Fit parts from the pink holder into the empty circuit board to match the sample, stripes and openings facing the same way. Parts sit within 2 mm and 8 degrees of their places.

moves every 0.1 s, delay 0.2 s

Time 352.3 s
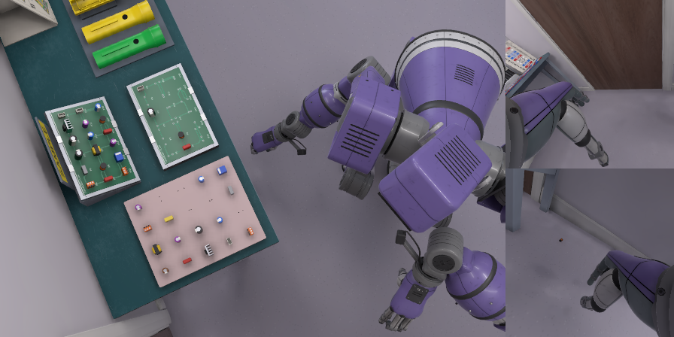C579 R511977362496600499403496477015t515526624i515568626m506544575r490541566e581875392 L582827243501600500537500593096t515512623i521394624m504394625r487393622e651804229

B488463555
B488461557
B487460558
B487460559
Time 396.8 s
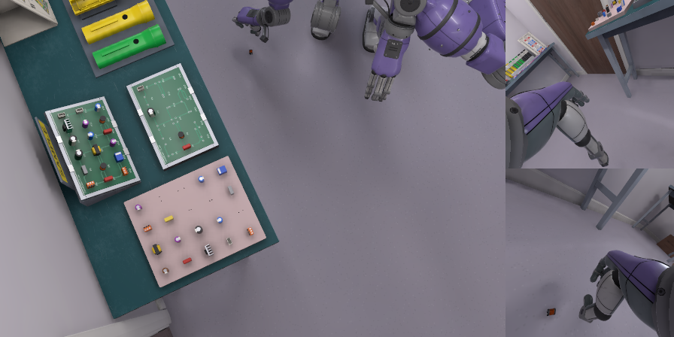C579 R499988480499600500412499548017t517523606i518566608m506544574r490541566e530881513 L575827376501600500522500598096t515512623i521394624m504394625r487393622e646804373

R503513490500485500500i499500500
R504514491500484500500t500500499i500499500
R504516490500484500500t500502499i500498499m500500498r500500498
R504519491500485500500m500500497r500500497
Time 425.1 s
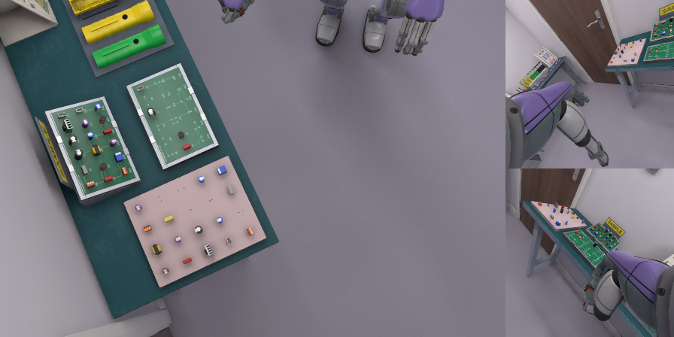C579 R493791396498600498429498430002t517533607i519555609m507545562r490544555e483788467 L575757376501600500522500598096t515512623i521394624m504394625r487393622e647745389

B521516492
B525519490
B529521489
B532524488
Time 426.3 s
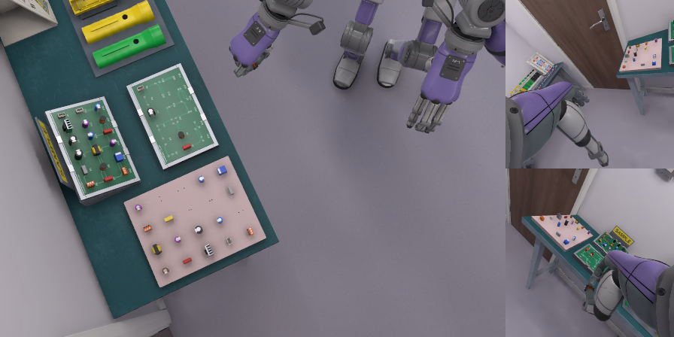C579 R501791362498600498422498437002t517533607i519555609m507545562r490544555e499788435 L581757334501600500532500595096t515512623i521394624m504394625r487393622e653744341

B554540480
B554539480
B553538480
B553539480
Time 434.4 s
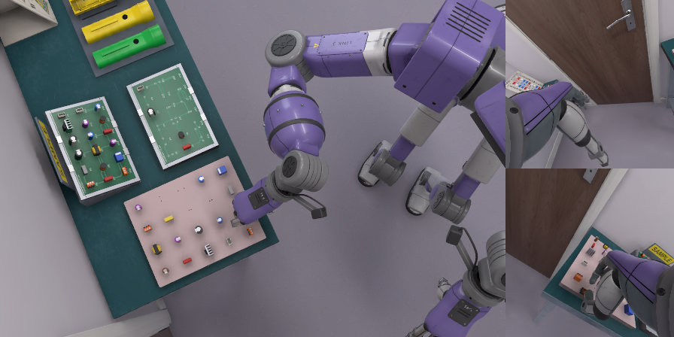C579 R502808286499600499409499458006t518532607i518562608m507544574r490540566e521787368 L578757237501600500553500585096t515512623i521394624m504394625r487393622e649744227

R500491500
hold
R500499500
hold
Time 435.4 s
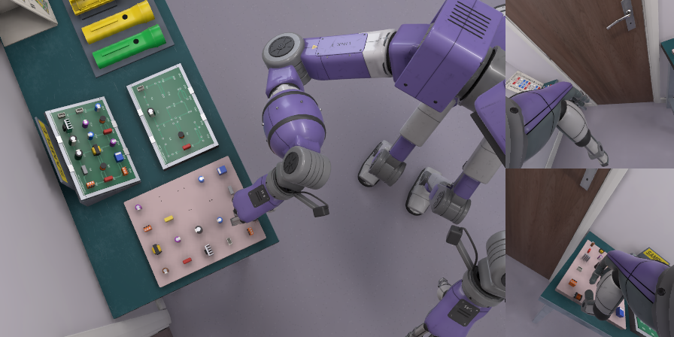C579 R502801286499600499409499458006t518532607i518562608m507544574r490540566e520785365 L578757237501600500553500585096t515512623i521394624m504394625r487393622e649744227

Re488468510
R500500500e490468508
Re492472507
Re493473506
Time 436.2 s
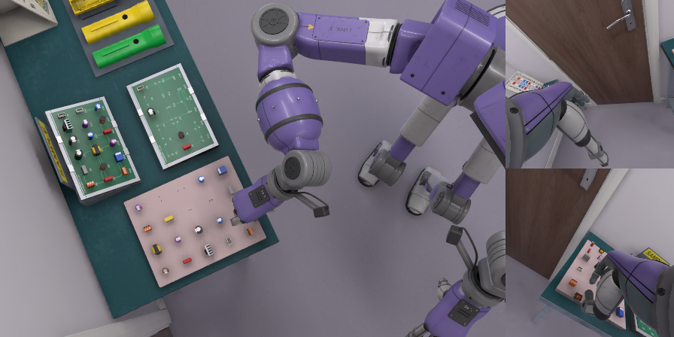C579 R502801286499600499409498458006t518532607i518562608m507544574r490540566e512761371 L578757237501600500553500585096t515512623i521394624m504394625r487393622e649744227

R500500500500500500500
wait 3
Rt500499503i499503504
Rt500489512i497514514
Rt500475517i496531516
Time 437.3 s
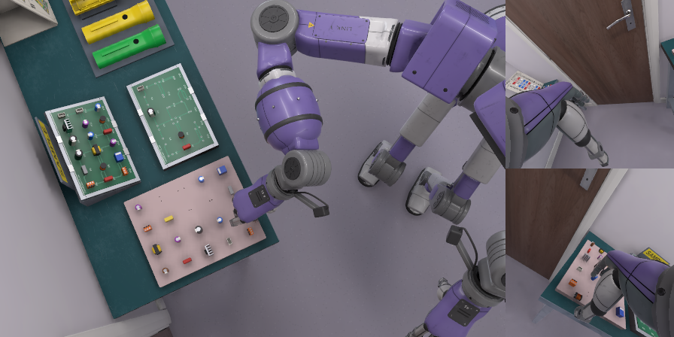C579 R502801286499600499409498458056t517500625i514598625m506544574r490540566e512761371 L578757237501600500553500585096t515512623i521394624m504394625r487393622e649745227

hold
Rt499499500
hold
hold
hold
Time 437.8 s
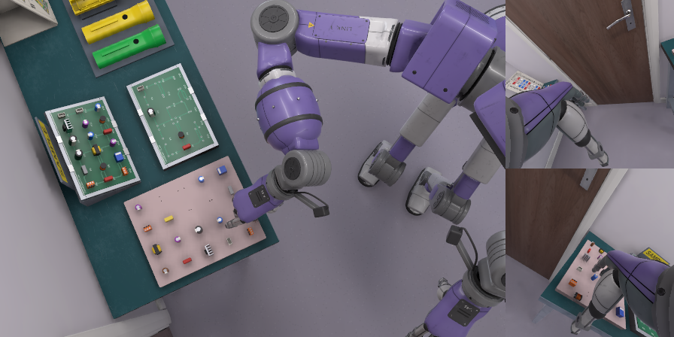C579 R502801286499600499409498458072t515488623i515605624m506544574r490540566e512761371 L578757237501600500553500585096t515512623i521394624m504394625r487393622e649745227

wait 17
Rt500504501i499498501
R500500500499500501500t500510502i499488502
R501500500498500502500t500515501i500483501
R501500501498500502500t500513500
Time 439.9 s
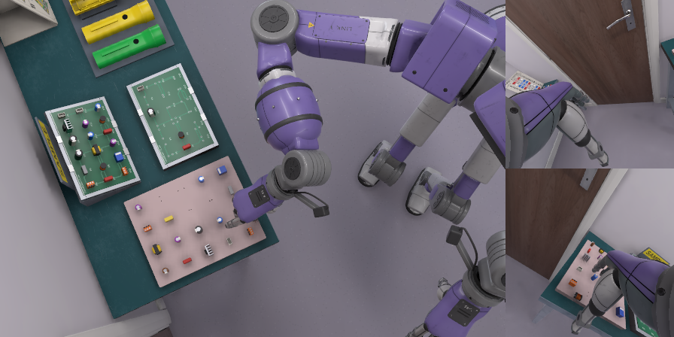C579 R502801286498600499409498458069t515490624i515604624m506544574r490540566e512761371 L578757237501600500553500585096t515512623i521394624m504394625r487393622e649745227

R500500501497500500500t500510500i500490500
R499500501496500499500t500510500i500489500
R499500501494500498500t500513500i500487500
R499500502493499497500t500511500i500488500
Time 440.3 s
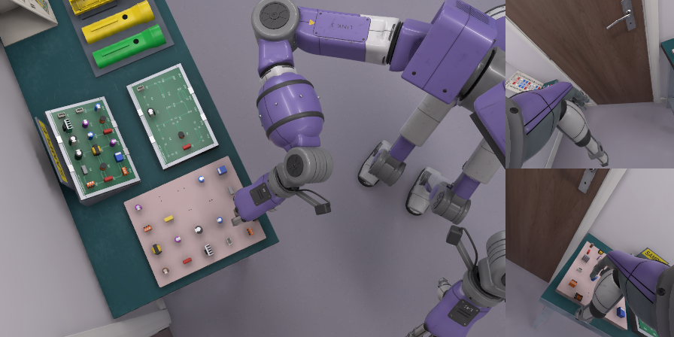C579 R502801286497600495409495459044t515506625i515585625m506544574r490540566e512760373 L578757237501600500553500585096t515512623i521394624m504394625r487393622e649745227

R499500502492499497500t500510500i500488500
R500500502491499497500t500509500i500489500
R500500502490499496500t500509500i500495500
R500500502490500496500t500500499i500498500
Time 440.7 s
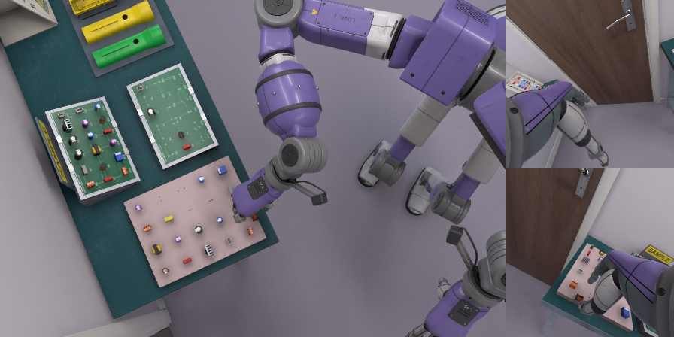C579 R502801286501599485409494458022t515520625i515569625m507544574r490540566e513756379 L578757237501600500553500585096t515512623i521394624m504394625r487393622e649745227

R499501502491500497500t501505499i501493499m500500499r500500499
R499502502491499497500t500504500i500498500m499500500r500499500
R500501502491499496500t500504499i500497499r500500499
R500501502491499496500t500500501i500502500r500500501
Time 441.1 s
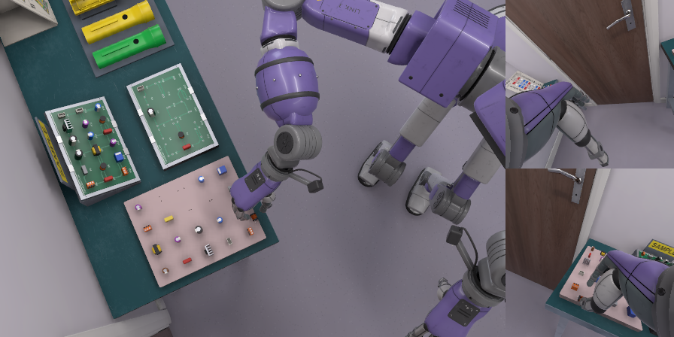C579 R502801287506596472409493458012t515526624i516562625m507544574r490540566e515750385 L578757237501600500553500585096t515512623i521394624m504394625r487393622e649745227

R499502502491499496500t500501500i499500500
R499503502491499496500t500505499i500496499m501500498r500500499
R499502502490499497500t500502500i500502501m501500500r501500500
R499503502490499497500i500503501r500500501
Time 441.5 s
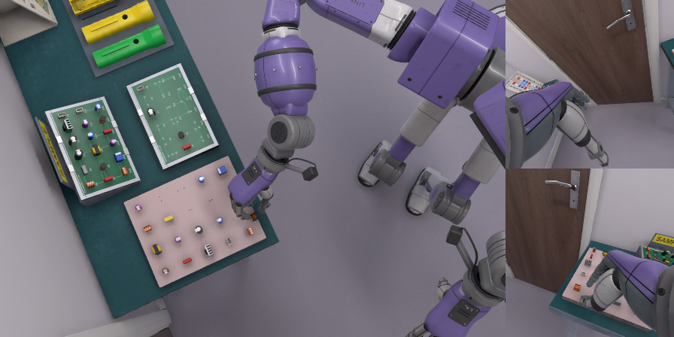C579 R502802287511591460410493458010t515528624i515562625m506544574r490540566e518744390 L578757237501600500553500585096t515512623i521394624m504394625r487393622e649745227

R499503502491499497500t500498501m500500501r500500501
R499503502491499496500
R499503501491499496500
R499504501491499497500
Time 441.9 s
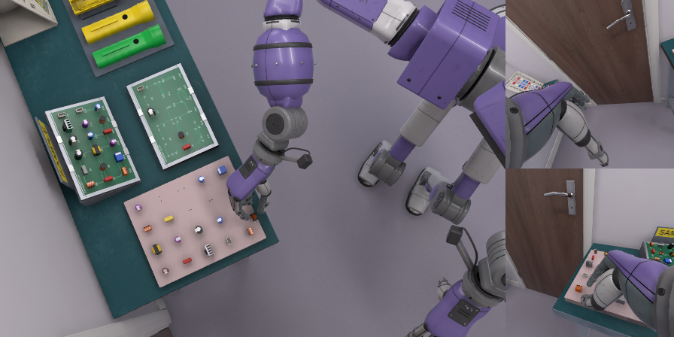C579 R502803287516584448410491458010t515529624i516564626m507544574r490540566e520740393 L578757237501600500553500585096t515512623i521394624m504394625r487393622e649745227

R500504501491499497500
R500504502492499497500
R500504502494499497500
R500504501495500498500
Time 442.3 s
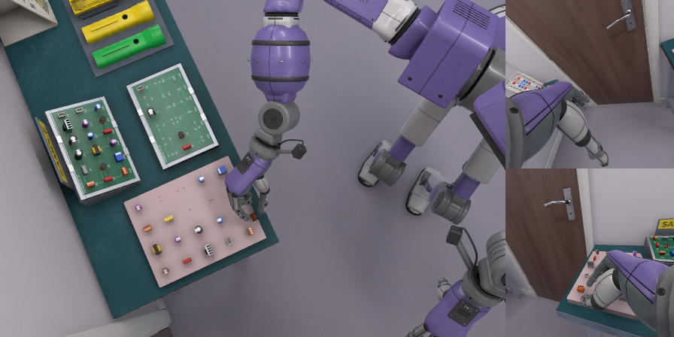C579 R502804287521575438410490457010t515529625i516564626m507544574r490540566e521740395 L578757237501600500553500585096t515512623i521394624m504394625r487393622e649745227

R500503500497500499500
R500502500498500499500
R500502500
R500504500
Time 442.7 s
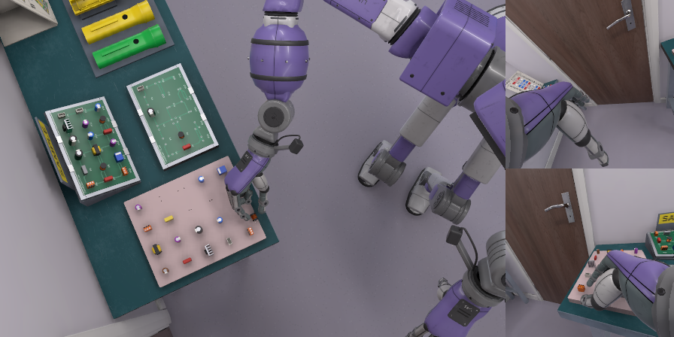C579 R502805288523571433410489458010t515529625i516564626m507544574r490540566e521741396 L578757237501600500553500585096t515512623i521394624m504394625r487393622e649745227

R500505500
R500505500
R500504500
hold
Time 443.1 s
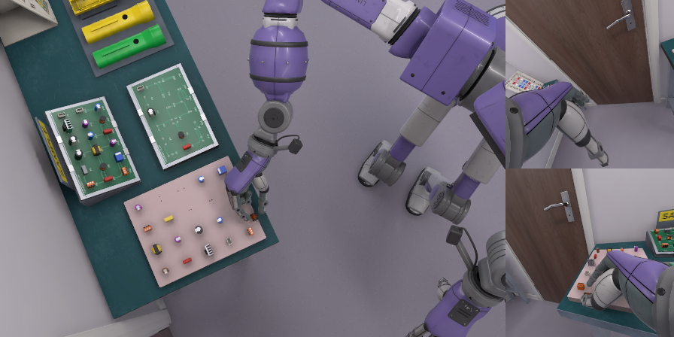C579 R502807288523570433410490458010t515529625i516564626m507544574r490540566e521742396 L578757237501600500553500585096t515512623i521394624m504394625r487393622e649745227

hold
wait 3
R499502499500499500500
R499505499500498500500
R499506499
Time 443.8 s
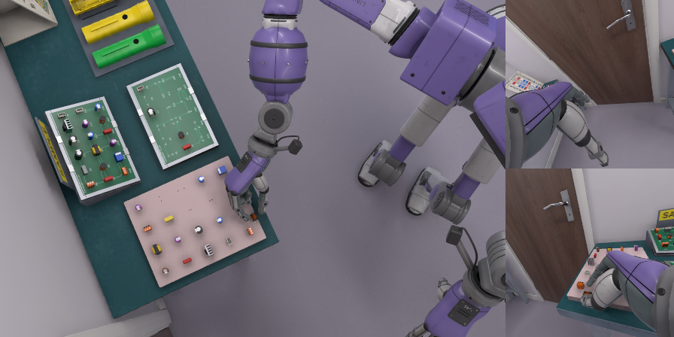C579 R502808288523570433410489458010t515529625i516564626m507544574r490540566e521742395 L578757237501600500553500585096t515512623i521394624m504394625r487393622e649745227

R500506500
R500505500
R500505500
R500504499
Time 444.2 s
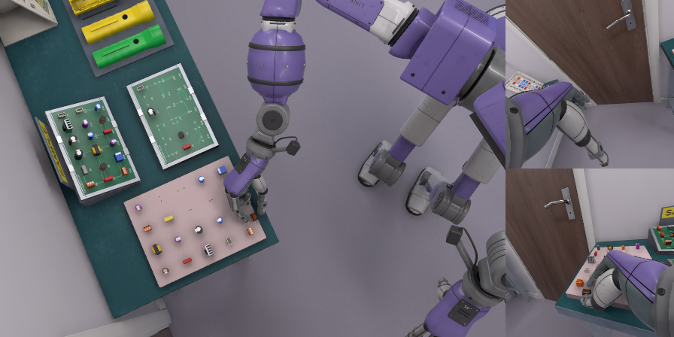C579 R501810287525570433411490456010t515529625i516564626m507544574r490540566e520743395 L578757237501600500553500585096t515512623i521394624m504394625r487393622e649745227

hold
R500501500
Ri499500500
hold
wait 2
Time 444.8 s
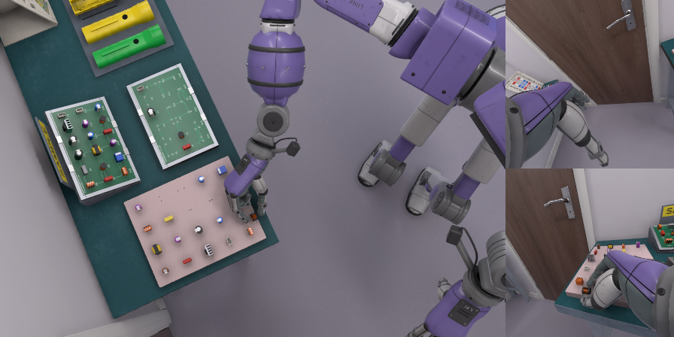C579 R502811287524570433411489456010t515529625i515564626m507544574r490540566e520744394 L578757237501600500553500585096t515512623i521394624m504394625r487393622e649745227

R500502501499500503500
R501502501497500506500
R501501501
hold
R500500500500500500500i499501499
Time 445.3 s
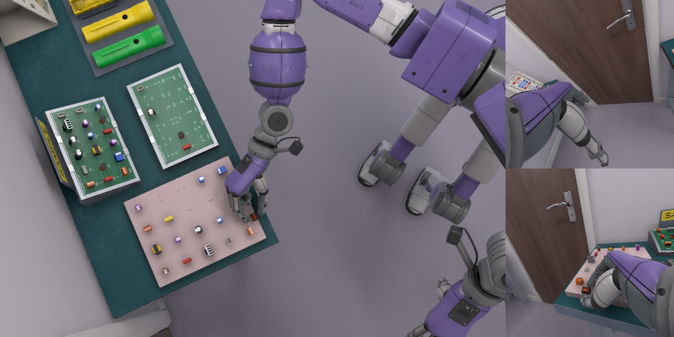C579 R502811287521570431412483456010t515529625i515564626m507544574r490540566e520745394 L578757237501600500553500585096t515512623i521394624m504394625r487393622e649745227

hold
Ri500501500
hold
Rt500504500i500499501
Rt500506500i500496500
Ri501494500
Rt500505500i501494500
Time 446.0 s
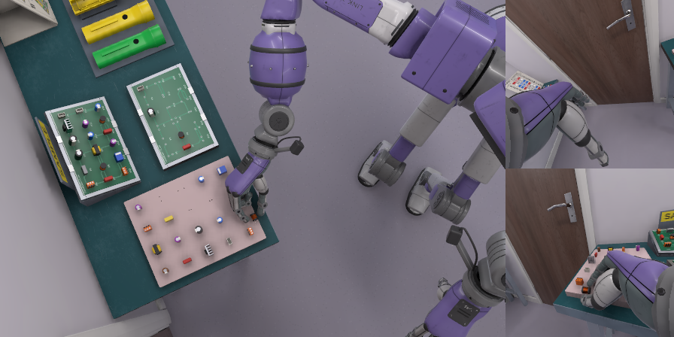C579 R502811287521570431412483456009t515531625i515565626m507544574r490540566e520745394 L578757237501600500553500585096t515512623i521394624m504394625r487393622e649745227

Rt500505500i501494500
Rt500502499i500497499
R500501500t500504498i500496498m500500498r500500498
Rm500500497r500500497
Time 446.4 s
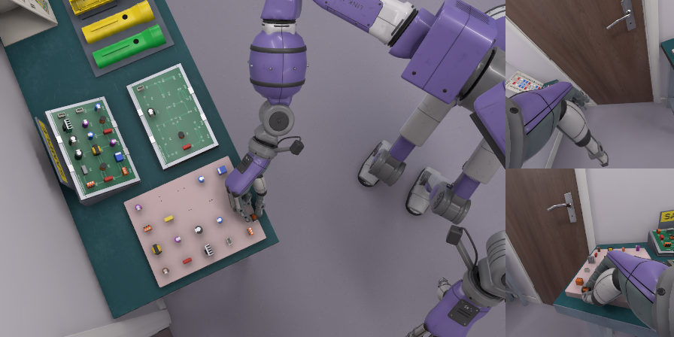C579 R502811287521570431412483456002t515535625i516560626m507544574r490540566e520745394 L578757237501600500553500585096t515512623i521394624m504394625r487393622e649745227

Rt500505499i501494499m500500497r500500497
Rm500500497r500500497
hold
hold
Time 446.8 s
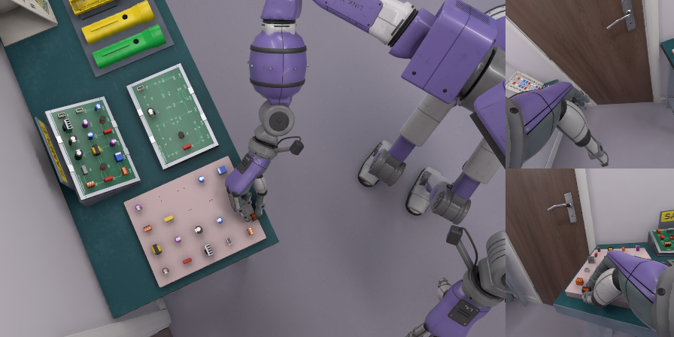C579 R502811287521569431412483457002t515535624i516559626m507544571r490540563e520745394 L578757237501600500553500585096t515512623i521394624m504394625r487393622e649745227

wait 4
R500499500
R500497500
R500494500
R500490499
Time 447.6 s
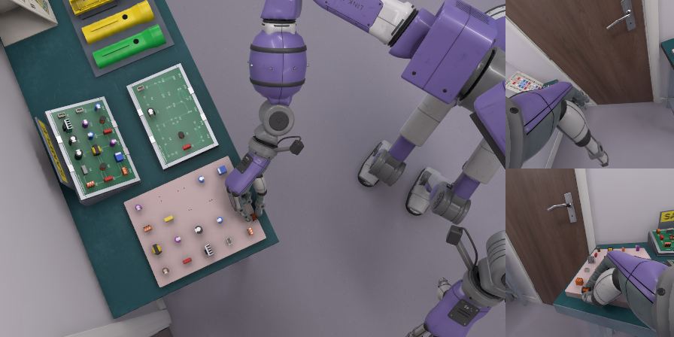C579 R502811287521570431412483456002t515535625i516559626m507544570r490540562e520745395 L578757237501600500553500585096t515512623i521394624m504394625r487393622e649745227

R499488499
R497487499
R496487498
R496490498
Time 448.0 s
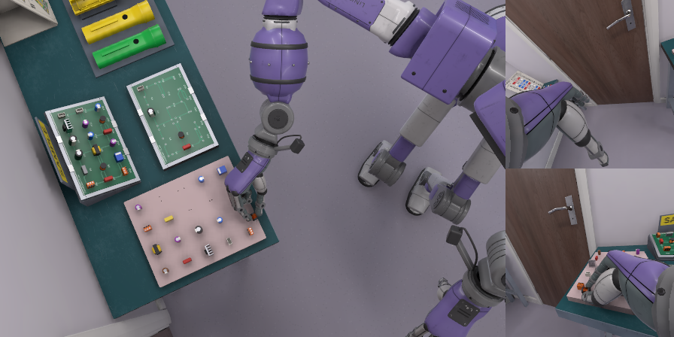C579 R501807287521570431412483456002t515535625i516559626m507544570r490540562e521743395 L578757237501600500553500585096t515512623i521394624m504394625r487393622e649745227

R496494498
R496497498
R498499499
hold
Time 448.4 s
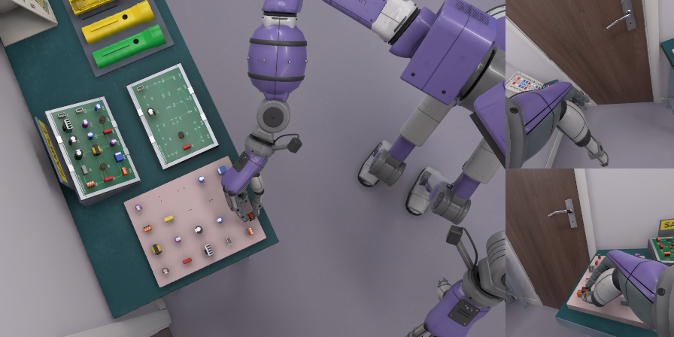C579 R500803286521570431412483456002t515535625i516559626m507544570r490540562e521742396 L578757237501600500553500585096t515512623i521394624m504394625r487393622e649745227

hold
R500499501
R498497502
R495493505503500501500
R492491508506500502500
R489490513510499504500
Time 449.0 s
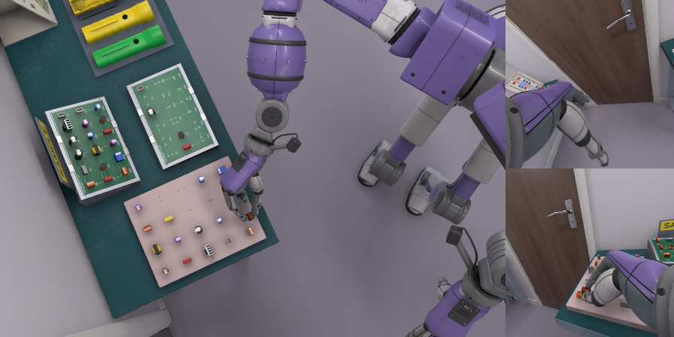C579 R499803287521570431412483456002t515535625i516559626m507544570r490540562e521741396 L578757237501600500553500585096t515512623i521394624m504394625r487393622e649745227

R485491517514498505500e505471501
R482493521516498506500e504465493
R481496522517498506500
R481498523518498507500
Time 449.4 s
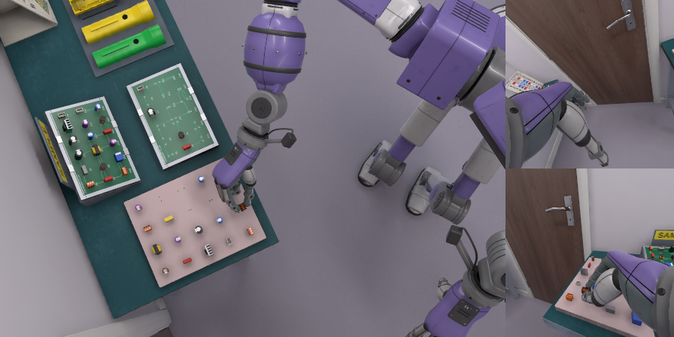C579 R494799292518579442413485453002t515535625i516559626m507544570r490540562e523732397 L578757237501600500553500585096t515512623i521394624m504394625r487393622e649745227

R481498523517498507500
R481498524517498507500
R482499524517497507500
R482499524518497508500
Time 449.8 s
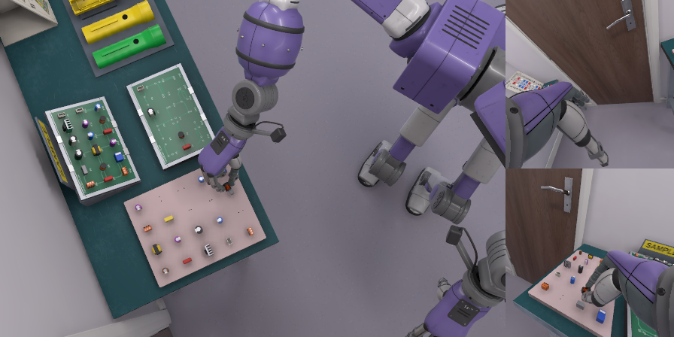C579 R486798303511593464415489448002t515535625i516559626m507544570r490540562e525715390 L578757237501600500553500585096t515512623i521394624m504394625r487393622e649744227

R483499524517497509500t501505499m500500499r500501500
R484500526517497509500
R485500527516497510500
R486500527515497511500
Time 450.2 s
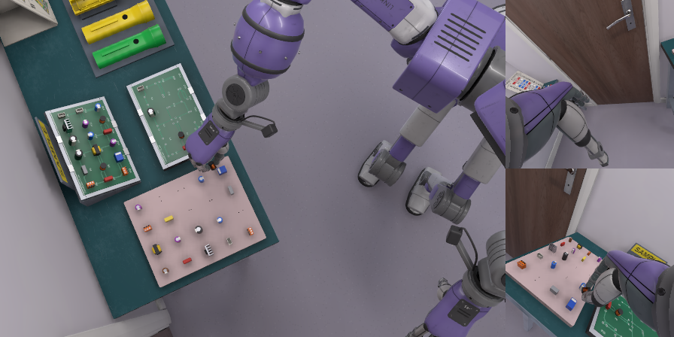C579 R478798314501599488419494442002t515535625i516559626m507544570r490540562e528701379 L578757237501600500553500585096t515512623i521394624m504394625r487393622e649744227

R487500527515496511500
R488500528515496512500
R489501527514497512500
R490501528514497513500e501501504
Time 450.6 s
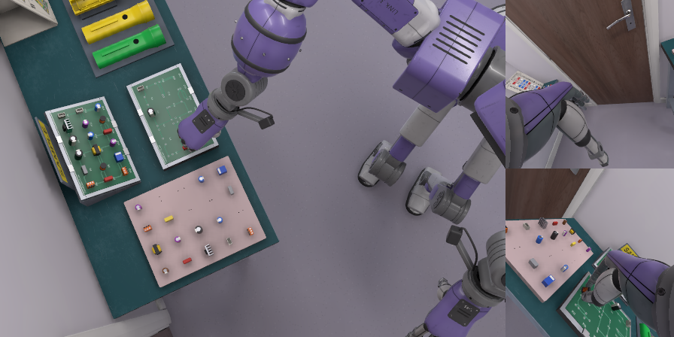C579 R472798326486598510423495437002t515535625i516559626m507544569r490541562e530697375 L578757237501600500553500585096t515512623i521394624m504394625r487393622e649744227

R490502529514497513500
R490502529514496513500
R491502529513496512500
R492502529513497512500
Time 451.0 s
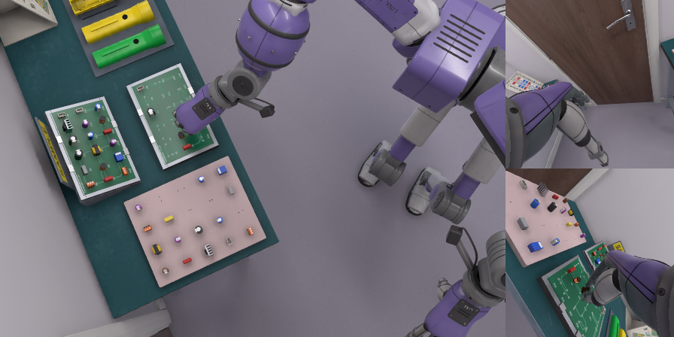C579 R466798339467590529427495432002t515535625i516559626m507544569r490541562e530697377 L578757237501600500553500585096t515512623i521394624m504394625r487393622e649745227

R493504528512497512500
R494507524509498509500
R494509520505499506500
R495510514503500503500
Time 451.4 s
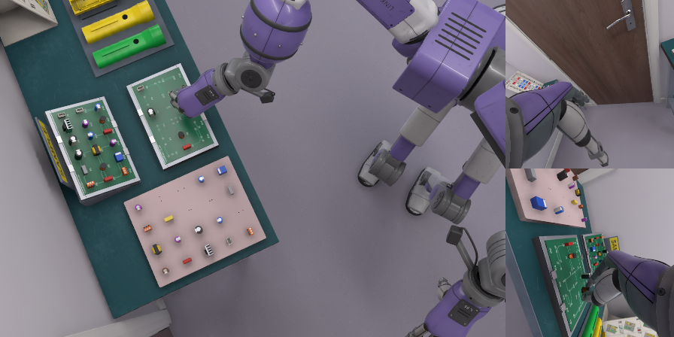C579 R462799352451576542431496427002t515535625i516559626m507544569r490541562e530700381 L578757237501600500553500585096t515512623i521394624m504394625r487393622e649744227

R497511509
R499511505
R500510502
R500506500
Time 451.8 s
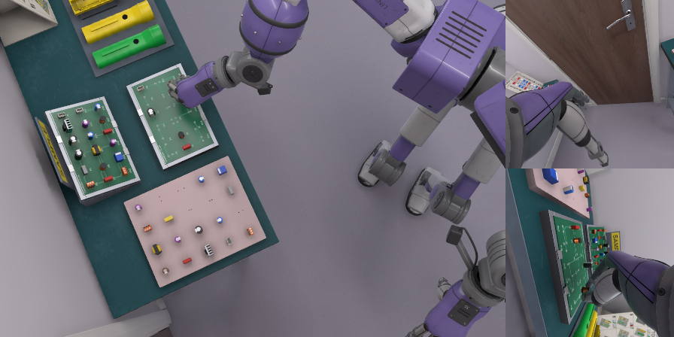C579 R460803358446571546432496427002t515535625i516559626m507544569r490541562e528705384 L578757237501600500553500585096t515512623i521394624m504394625r487393622e649744227

R500503500
hold
hold
hold
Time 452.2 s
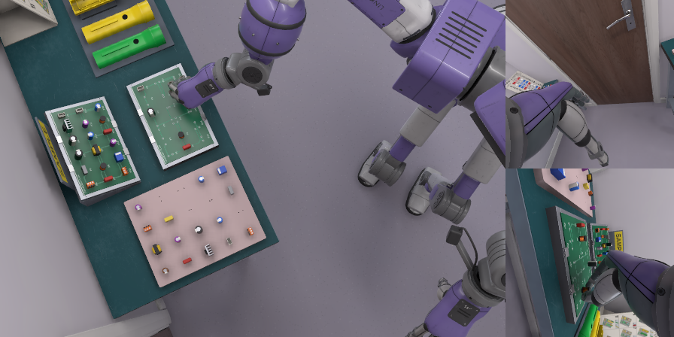C579 R460806359446571546432496427002t515535625i516559626m507544569r490541562e527707385 L578757237501600500553500585096t515512623i521394624m504394625r487393622e649744227

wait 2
R500501500500496500500
R500502500500492500500
R500503500
R500502500500498500500
